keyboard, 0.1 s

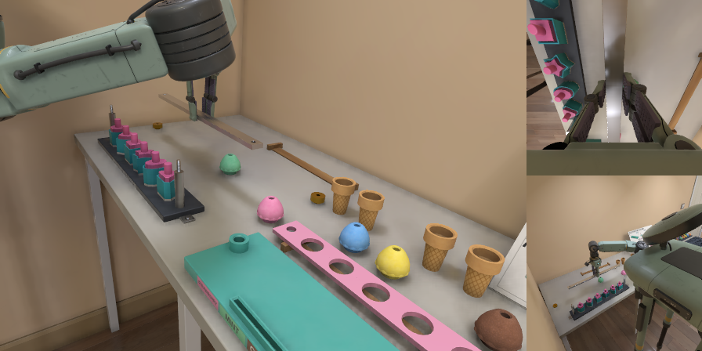R -136 225 857, 0 100 0, 82 0 58, 25. Base. Camera 370, 2 41 91, 100 -6 0

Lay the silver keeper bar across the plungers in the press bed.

> a21 r1 s3 x25
